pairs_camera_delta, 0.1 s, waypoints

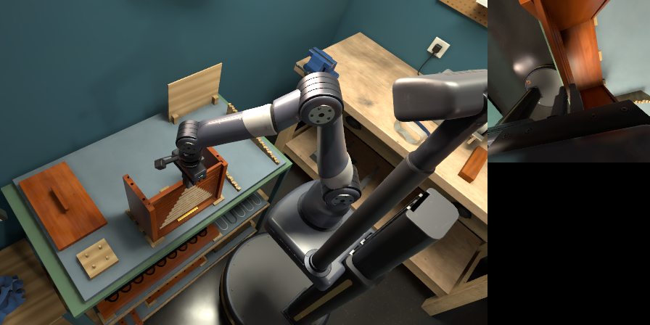R -176 63 1032, -17 58 80, -66 -67 35, 8. Base. Camera 1146, 17 -58 -79

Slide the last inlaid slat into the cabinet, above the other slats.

position x=+0 y=+1 z=+1 grip=-8 | base forward=+0 left=+0 turn_left=+0.0
